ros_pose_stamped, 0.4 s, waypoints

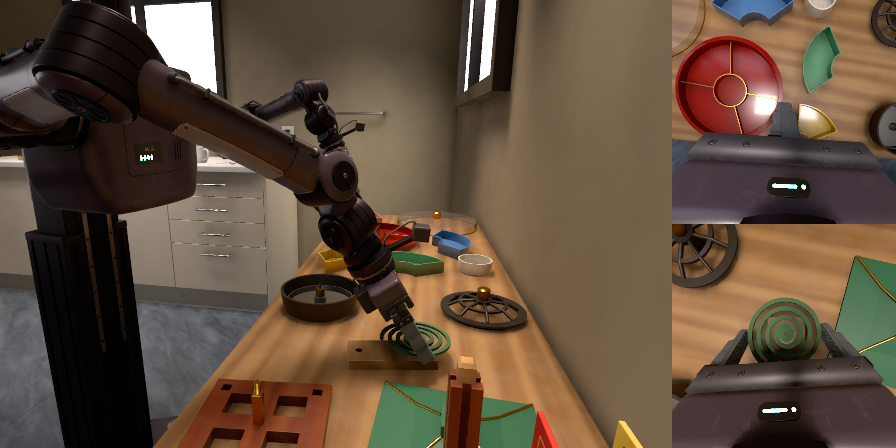R 649 -61 42, 47 20 -86, 40 -92 0, 104. L 409 415 186, 45 7 -89, 17 -99 1, 0. Base. Camera 723 -651 363, -32 92 -24, 94 33 0
right_pose: {position: {x: 0.6488, y: -0.0605, z: 0.0415}, orientation: {x: -0.944, y: -0.196, z: -0.261, w: 0.054}}
right_gripper: {position: 0.1036}
left_pose: {position: {x: 0.4093, y: 0.4147, z: 0.1862}, orientation: {x: -0.968, y: -0.083, z: -0.235, w: 0.017}}
left_gripper: {position: 0.0000}
base: {forward: 0.0000, left: 0.0000, turn_left: 0.000}

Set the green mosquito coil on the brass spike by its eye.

right_pose: {position: {x: 0.6485, y: -0.0607, z: 0.0418}, orientation: {x: -0.944, y: -0.195, z: -0.261, w: 0.057}}
right_gripper: {position: 0.1006}
left_pose: {position: {x: 0.4089, y: 0.4146, z: 0.1864}, orientation: {x: -0.968, y: -0.083, z: -0.236, w: 0.017}}
